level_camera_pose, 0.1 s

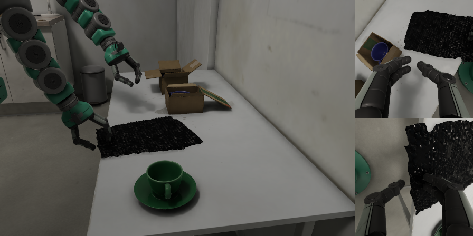R -246 441 757, 44 89 13, 85 -46 27, 37, tips 0 -27 145, 12 27 146, -12 27 147. L -162 311 984, 56 76 -33, -74 28 -61, 11, tips 0 15 146, 12 -13 146, -12 -13 146. Camera 447, 0 43 90, 100 -1 0
R439610439544589513585454527037t500500500i500500500m500500500 L460578496556576467426528439011t500500500i500500500m500500500

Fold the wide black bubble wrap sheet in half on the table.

R439610439543589513585455526035i500498500m500498499 Li500499500m500499500
